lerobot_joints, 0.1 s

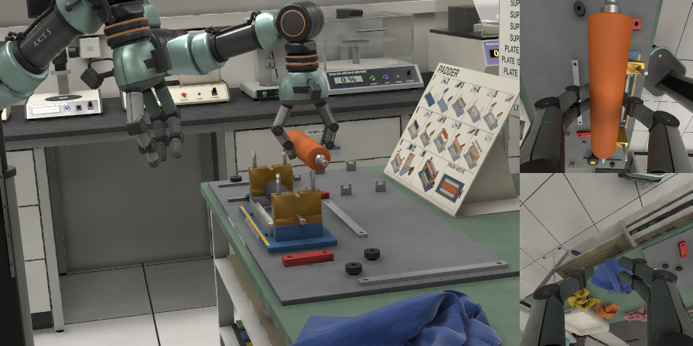R joints 14 8 111 9 -113 -96, 505 -268 1101, 21 1 -98, -16 99 -2, 35, tips 0 -26 145, 12 25 147, -12 25 147. L joints 20 -5 85 -5 -105 36, 525 208 1002, 0 0 -100, -81 -58 0, 35, tips 0 26 145, 12 -26 147, -12 -26 146. Torso joints 924. Base. Camera 1108 -1245 1332, -41 88 -23, 91 41 -5
{"right_j1.pos": 14.5, "right_j2.pos": 8.1, "right_j3.pos": 111.1, "right_j4.pos": 9.5, "right_j5.pos": -113.2, "right_j6.pos": -95.9, "right_grip.pos": 27, "right_thumb_x.pos": 0.0, "right_thumb_y.pos": -26.5, "right_thumb_z.pos": 145.3, "right_index_x.pos": 11.5, "right_index_y.pos": 25.3, "right_index_z.pos": 147.0, "right_middle_x.pos": -11.5, "right_middle_y.pos": 25.2, "right_middle_z.pos": 147.0, "left_j1.pos": 20.2, "left_j2.pos": -4.7, "left_j3.pos": 85.1, "left_j4.pos": -4.8, "left_j5.pos": -105.2, "left_j6.pos": 36.0, "left_grip.pos": 28, "left_thumb_x.pos": 0.0, "left_thumb_y.pos": 26.0, "left_thumb_z.pos": 144.9, "left_index_x.pos": 11.5, "left_index_y.pos": -25.8, "left_index_z.pos": 146.6, "left_middle_x.pos": -11.5, "left_middle_y.pos": -26.0, "left_middle_z.pos": 146.1, "t1.pos": 923.6, "forward.pos": 0.0, "left.pos": 0.0, "turn_left.pos": 0.0}

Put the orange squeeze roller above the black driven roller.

{"right_j1.pos": 14.4, "right_j2.pos": 8.1, "right_j3.pos": 111.3, "right_j4.pos": 9.5, "right_j5.pos": -113.2, "right_j6.pos": -95.9, "right_grip.pos": 27, "right_thumb_x.pos": 0.0, "right_thumb_y.pos": -26.2, "right_thumb_z.pos": 146.1, "right_index_x.pos": 11.5, "right_index_y.pos": 25.4, "right_index_z.pos": 147.0, "right_middle_x.pos": -11.5, "right_middle_y.pos": 25.3, "right_middle_z.pos": 146.9, "left_j1.pos": 19.1, "left_j2.pos": -4.3, "left_j3.pos": 87.1, "left_j4.pos": -4.5, "left_j5.pos": -106.1, "left_j6.pos": 35.8, "left_grip.pos": 16, "left_thumb_x.pos": 0.0, "left_thumb_y.pos": 3.4, "left_thumb_z.pos": 136.7, "left_index_x.pos": 11.5, "left_index_y.pos": -6.8, "left_index_z.pos": 140.6, "left_middle_x.pos": -11.5, "left_middle_y.pos": -8.9, "left_middle_z.pos": 140.7, "t1.pos": 923.9, "forward.pos": 0.1, "left.pos": 0.2, "turn_left.pos": 0.0}
